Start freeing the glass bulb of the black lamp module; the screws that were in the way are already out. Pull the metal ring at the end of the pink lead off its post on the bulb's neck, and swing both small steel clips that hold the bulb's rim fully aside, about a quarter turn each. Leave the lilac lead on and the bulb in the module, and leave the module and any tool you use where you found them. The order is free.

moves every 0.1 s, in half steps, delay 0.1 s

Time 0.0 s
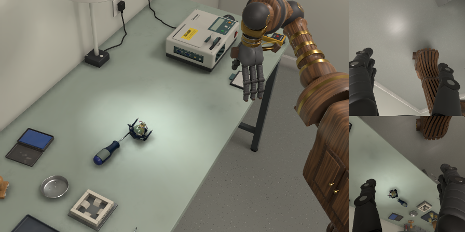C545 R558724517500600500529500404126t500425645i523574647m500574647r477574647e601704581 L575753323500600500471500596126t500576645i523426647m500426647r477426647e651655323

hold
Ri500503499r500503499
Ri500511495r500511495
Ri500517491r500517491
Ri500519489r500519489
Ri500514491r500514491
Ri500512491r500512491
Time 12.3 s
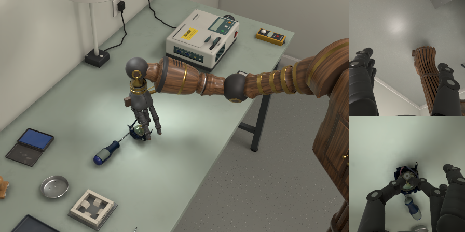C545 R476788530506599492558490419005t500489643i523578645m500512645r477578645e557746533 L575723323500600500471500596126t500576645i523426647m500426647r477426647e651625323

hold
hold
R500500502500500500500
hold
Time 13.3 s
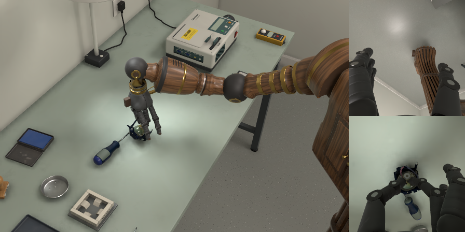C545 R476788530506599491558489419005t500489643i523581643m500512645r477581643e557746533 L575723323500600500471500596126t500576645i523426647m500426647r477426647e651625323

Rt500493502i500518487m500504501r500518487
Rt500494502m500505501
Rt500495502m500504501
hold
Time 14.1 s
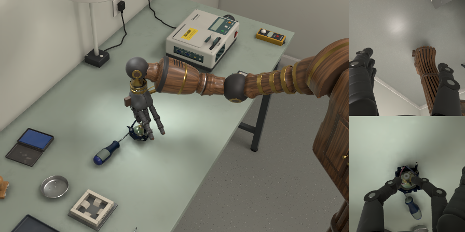C545 R476787531505600493558491419019t500480646i523602629m500517647r477602629e557746534 L574723323500600500472500596126t500576645i523426647m500426647r477426647e651625324

R507470505491500511500t500501499
R509472509490500514500m500499499
R507478507490502516500 L504498501
R505488505491502511500
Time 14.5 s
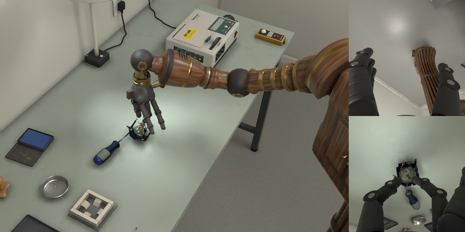C545 R477780532496599487558491419019t500480645i523602629m500517647r477602629e563745542 L575723323500600500472500596126t500576645i523426647m500426647r477426647e651625323

R505494505493500507500t500501500 L500500500
R502496502
hold
hold
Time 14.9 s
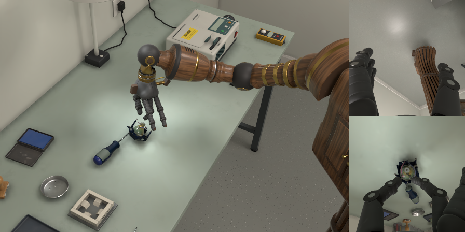C545 R477779532491598483558491419018t500481645i523602629m500517646r477602629e565744546 L575723323500600500471500596126t500576645i523426647m500426647r477426647e651625323

hold
hold
R502498502
R500498498
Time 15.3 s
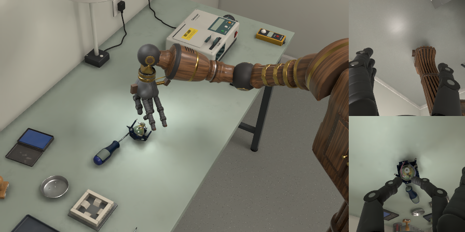C545 R477779533491598483558491419018t500481645i523602629m500517646r477602629e565744546 L575723324500600500472500596126t500576645i523426647m500426647r477426647e651625323

hold
hold
hold
R502498500
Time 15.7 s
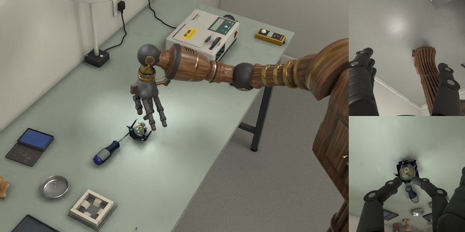C545 R477779532491598483558491419018t500481645i523602629m500517646r477602629e565744546 L575723323500600500471500596126t500576645i523426647m500426647r477426647e652625323

hold
R500502500500498500500
R498508498498494500500 L498500500
R495518497498490498500
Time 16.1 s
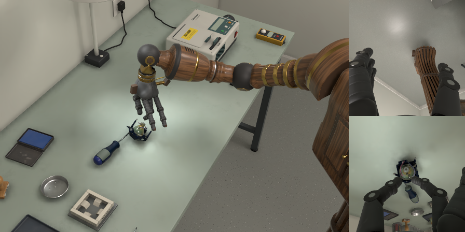C545 R477779532491598483559491420018t500481645i523602629m500517646r477602629e565744545 L575723323500600500471500596126t500576645i523426647m500426647r477426647e651625323

R495528495498488498500
R495532493498492498500
R499528492
R501518496
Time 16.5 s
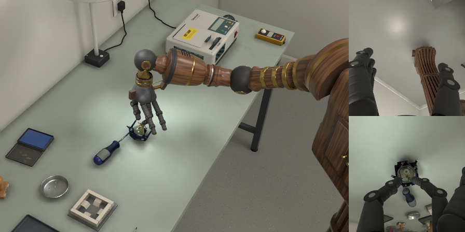C545 R476785531494598480564489424018t500481645i523602629m500517646r477602629e563746542 L575723323500600500471500596126t500576645i523426647m500426647r477426647e652625323

R502512500 L500500500
R500510500 L498500500
hold
R500504500500498500500
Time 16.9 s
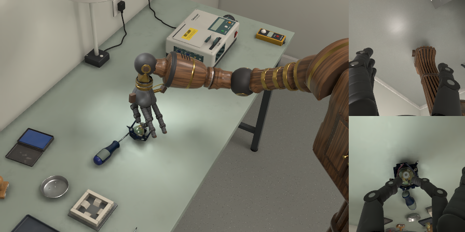C545 R476788530494598480564489424017t500482645i523602629m500517646r477602629e564747541 L575723323500600500472500596126t500576645i523426647m500426647r477426647e651625324

hold
hold
R502504498t500498500
R502506498t500499500m500497500
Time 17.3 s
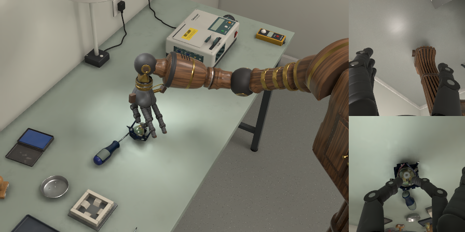C545 R476788530493598481565489425017t500482645i523602629m500517646r477602629e564747541 L575723323500600500472500596126t500576645i523426647m500426647r477426647e651625323

Rm500496500
Rt500499501
Rt500498501m500496501
Rm500496500
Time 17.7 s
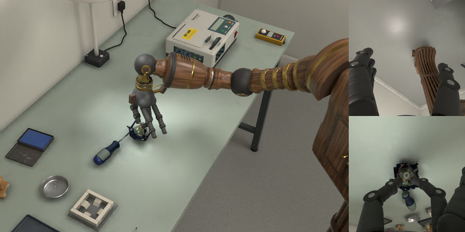C545 R476788530493598481565489425014t500482644i523602629m500514646r477602629e564747542 L575723323500600500472500596126t500576645i523426647m500426647r477426647e651625323

R502502500t500499501m500499500
Rt500503500i500499501m500495498r500499501 L500498502
Rt500506498i500496504m500490496r500496504 L500500500
Rt500506498i500494505r500494505
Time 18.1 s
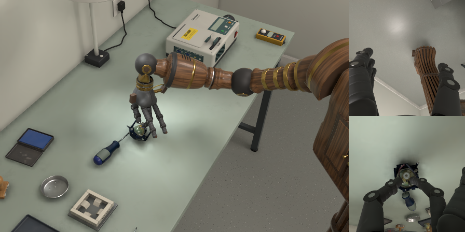C545 R476788530493598480565489425012t500482644i523602630m500512647r477602630e564747541 L575723324500600500472500596126t500576645i523426647m500426647r477426647e651625323

Rt500506498i500494505r500494505
Ri500494505r500494505
R502502500i500494505r500494505
Ri500493505r500493505
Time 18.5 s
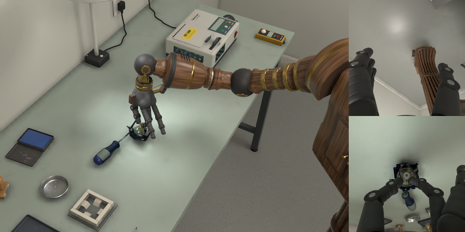C545 R476788530494598480565489425010t500484644i523595635m500511646r477595635e564747541 L575723323500600500471500596126t500576645i523426647m500426647r477426647e652625323

Ri500493505r500493505
R502502502 L498500500
Ri500496503r500496503
Rt500507498i500499501m500488495r500499501
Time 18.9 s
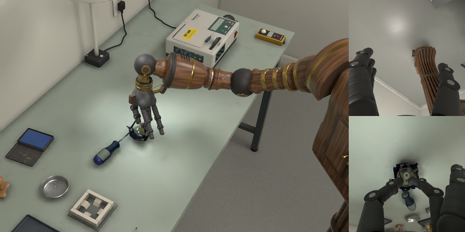C545 R476788530494598480565489425010t500484644i523589640m500511646r477589640e564747541 L575723323500600500471500596126t500576645i523426647m500426647r477426647e651625323

Rt500513495i500502499m500479490r500502499
Rt500519492m500471484
R502502500m500471484
R500502502t500516493i500500499m500475486r500500499
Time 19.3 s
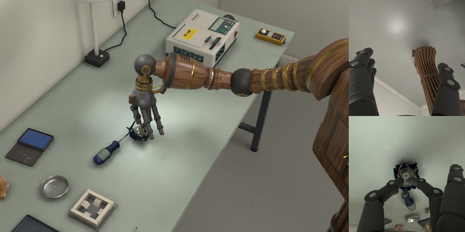C545 R476788530494598480565489425006t500485644i523589640m500509646r477589640e564747541 L575723323500600500471500596126t500576645i523426647m500426647r477426647e651625324

R501502504t500518492i500499500m500473485r500499500 L498500500
Ri500498501m500472484r500498501
Rt500522489i500495503m500466479r500495503
Rt500533479i500494503m500453461r500494503 L500498502
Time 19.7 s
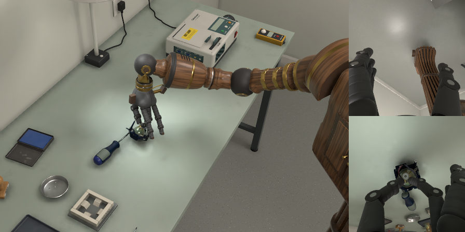C545 R476788530494598480565489425006t500486644i523588640m500510646r477588640e564747542 L575723323500600500472500596126t500576645i523426647m500426647r477426647e651625324

Rt500535476m500451456 L500498502
Ri500496502r500496502
R502502502i500496502m500451455r500496502
R500502500i500496502r500496502
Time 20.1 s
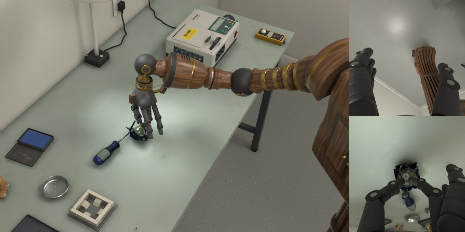C545 R476788530494598480565489425004t500488643i523582643m500510646r477582643e564747542 L575723324500600500472500596126t500576645i523426647m500426647r477426647e651625323

L500500500
R498502498
L500500500
hold
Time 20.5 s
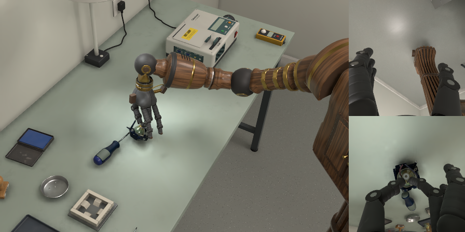C545 R476788530494598480565489425004t500488642i523579645m500510646r477579645e564747541 L575723323500600500471500596126t500576645i523426647m500426647r477426647e651625323

hold
hold
hold
hold
R500502502500502500500
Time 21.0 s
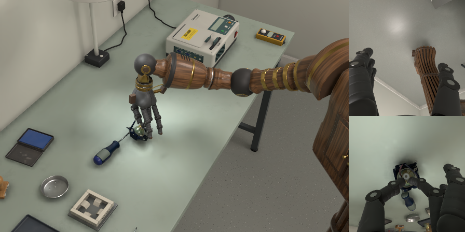C545 R476788530494598480565489425004t500488642i523579645m500510646r477579645e564747541 L575723323500600500471500596126t500576645i523426647m500426647r477426647e652625323

hold
L498500500
hold
Rt500531480i500499500m500452459r500499500
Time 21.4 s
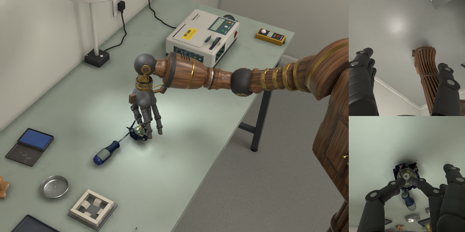C545 R476788530494598480565488425004t500488642i523579645m500510646r477579645e564747541 L575723323500600500471500596126t500576645i523426647m500426647r477426647e651625323

Rt500527485m500457467
Rt500524487m500460472
Rt500522489m500463475
Rt500521490m500465477
R500502500t500520490m500466479
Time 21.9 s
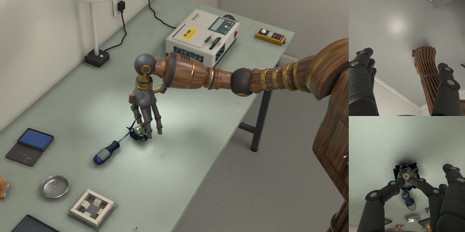C545 R476788530494598480565489425005t500487643i523577645m500510646r477577645e564747541 L575723323500600500471500596126t500576645i523426647m500426647r477426647e651625323

Rt500519491m500468480
Rt500517492m500471483
Rt500514494m500476487
Rt500511495m500479489
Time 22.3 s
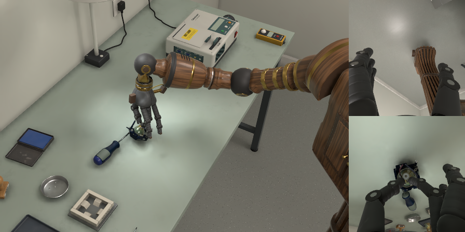C545 R476788530494598480565489424005t500487643i523577645m500510646r477577645e564747541 L575723323500600500472500596126t500576645i523426647m500426647r477426647e651625323

Rt500510496m500481491 L502498502
Rt500509497m500483492
Rt500508497m500485493
hold
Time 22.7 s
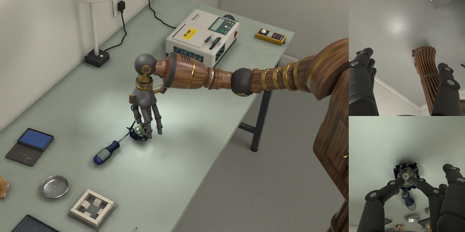C545 R476788530494598480565489425006t500486644i523577645m500510646r477577645e564747541 L576723323500600500471500596126t500576645i523426647m500426647r477426647e652625323

Rt500506498m500488495
Rt500504499m500491497
Rt500503499i500501500m500493497r500501500
Rt500502500i500504498m500494498r500504498
